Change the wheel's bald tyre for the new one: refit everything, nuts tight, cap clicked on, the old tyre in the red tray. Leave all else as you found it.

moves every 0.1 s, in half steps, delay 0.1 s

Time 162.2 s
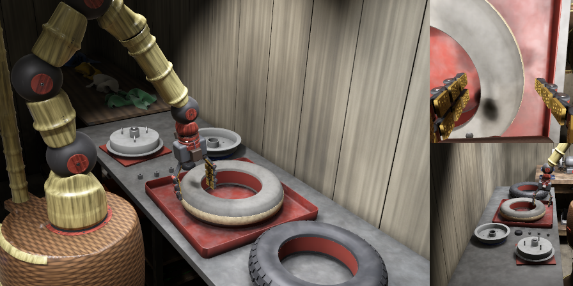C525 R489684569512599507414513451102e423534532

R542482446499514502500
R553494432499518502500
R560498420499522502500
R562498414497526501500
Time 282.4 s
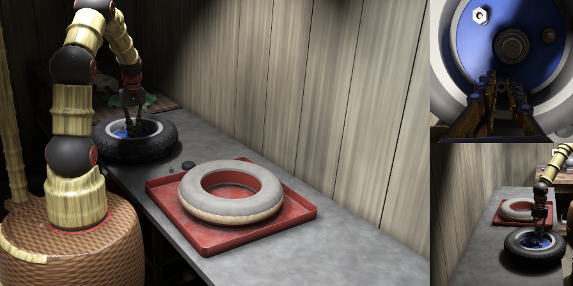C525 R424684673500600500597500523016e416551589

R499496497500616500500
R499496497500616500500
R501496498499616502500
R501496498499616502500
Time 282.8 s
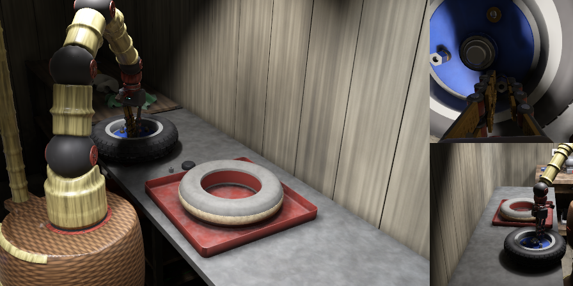C525 R424684674500600500581500441016e416551589

R499496497500618500500
R499496497500618500500
R499496497500616500500
R499496497500616500500
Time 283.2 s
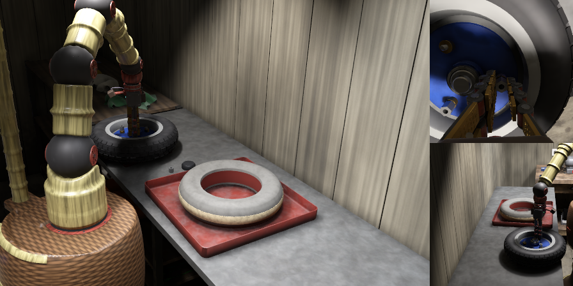C525 R424684674500600500506500400016e416551589

R499496497500616500500
R499496497500616500500
R499496497500618500500
R499496497500610500510
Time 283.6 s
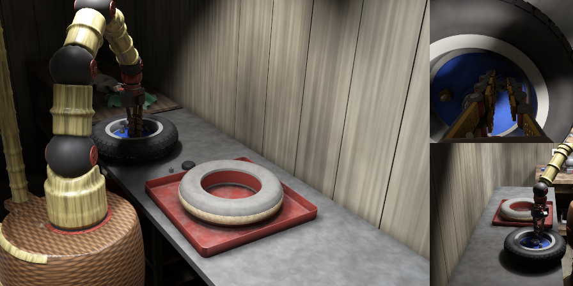C525 R424684673500600500428500431016e416551589

R499496497500568500509
R499496497500524500500
hold
hold
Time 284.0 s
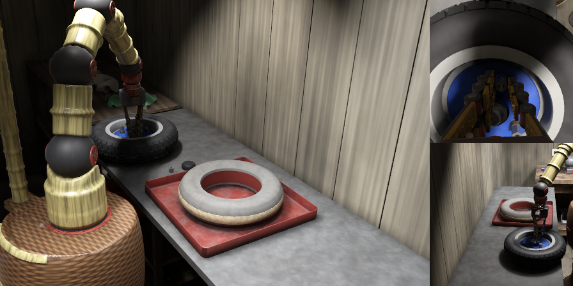C525 R424684674500600500410500456026e416551589

hold
R502496497500492500500
R501496498500452500500
R501496498500408500500
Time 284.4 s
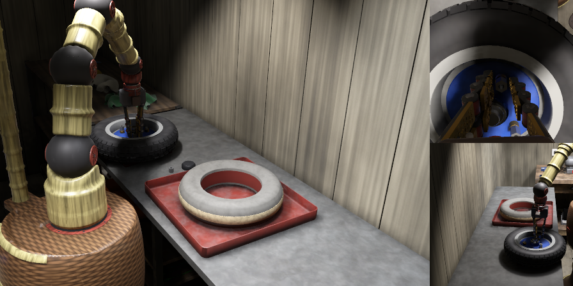C525 R424684674500600500418500443025e416551589

R499496497500388500500
R499496497500384500500
R499496497500384500500
R499496497500384500500
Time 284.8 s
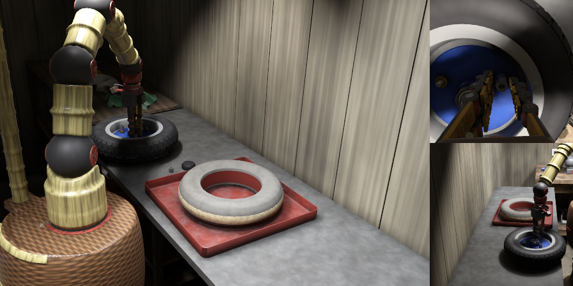C525 R424684674500600500489500401025e416551589

R500496496500382500500
R500496496500382500500
R502496497500384500500
R501496498500384500500
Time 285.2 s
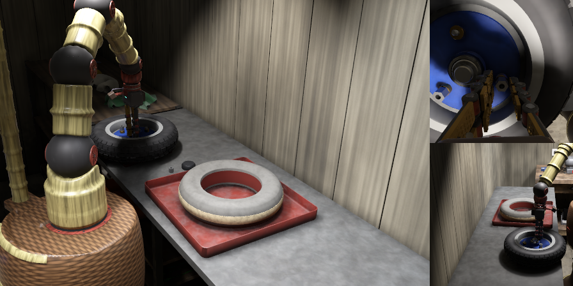C525 R424684674500600500569500428025e416551589

R501496498500384500500
R499496497500384500500
R500496496502384501500
R500496496502382501500
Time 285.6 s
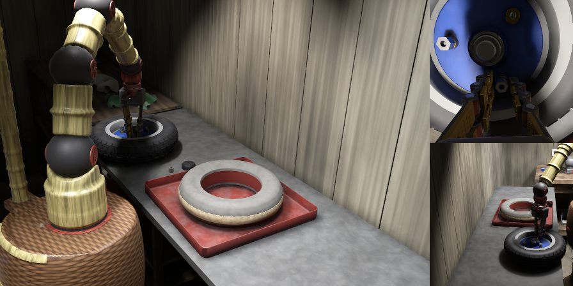C525 R424684674500600500600500506025e416551589

R502496497500382500500
R499496497501384498500
R499496497501384498500
R499496497500384500500
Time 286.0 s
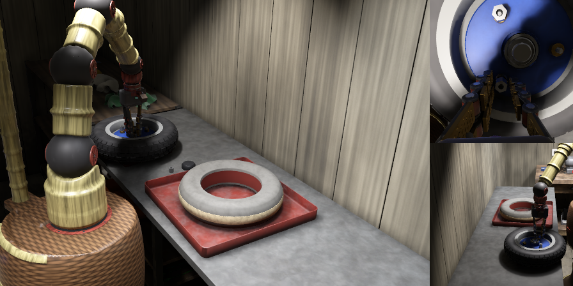C525 R424684674500600500559500580025e416551589

R501496498500384500500
R501498498500382500500
R500496496500382500500
R500496496502384501500
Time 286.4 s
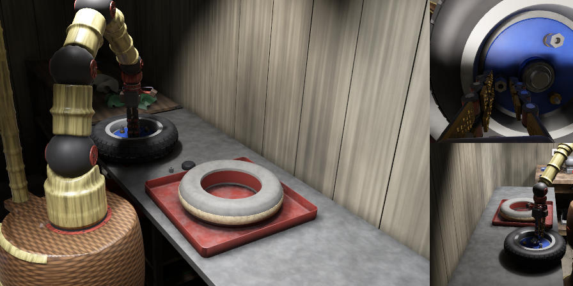C525 R424684674500600499476500597025e416551589

R499496497502384501500
R499496497501392498475
R499496497501432498500
R499496497500474500500
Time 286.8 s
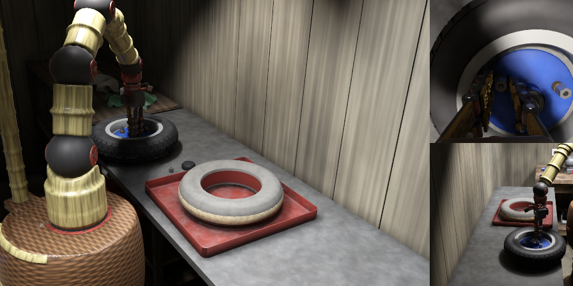C525 R424684674500600500418500557025e415551589

hold
R502496497
hold
hold
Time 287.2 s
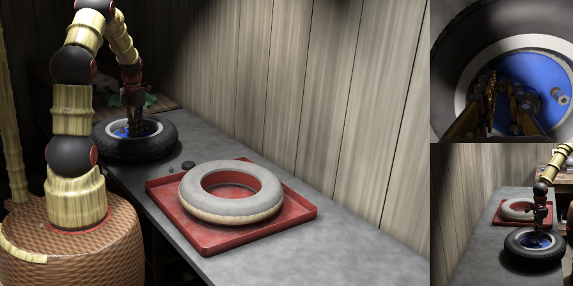C525 R424684674500600500417500555017e416551589

hold
hold
hold
R499496497502550501500
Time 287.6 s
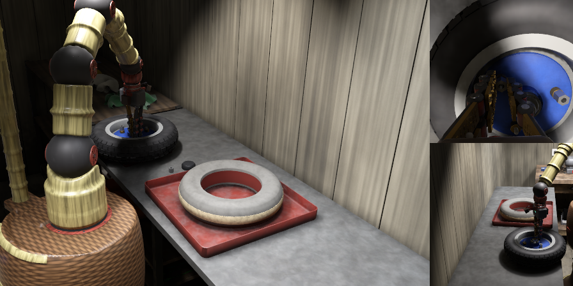C525 R424684674500600500417500556016e416551589

R499496497500598500500
R499496497500614500500
R499496497500616500500
R499496497500618500500
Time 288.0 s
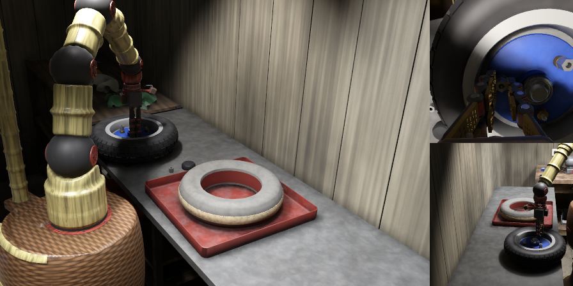C525 R424684673500600500481500598016e416551589

R499496497500616500500
R499496497500616500500
R499496497500618500500
R499496497500618500500
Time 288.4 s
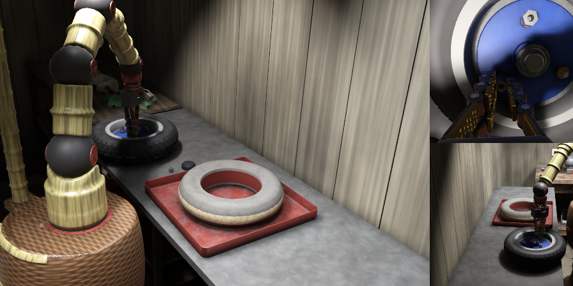C525 R424684673500600500563500578016e416551589

R499496497500616500500
R501496498500616500500
R501496498500616500500
R501496498500616500500
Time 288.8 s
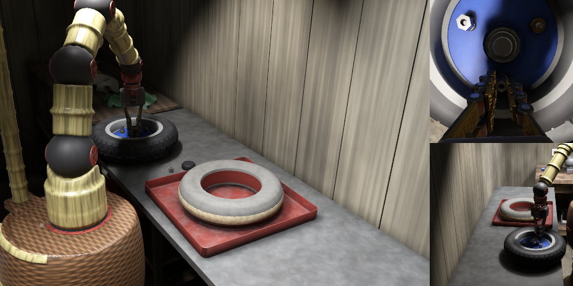C525 R424684673500600500600500502016e416551589

R501496498500618500500
R501496498500618500500
R501496498500616500500
R501496498500616500500
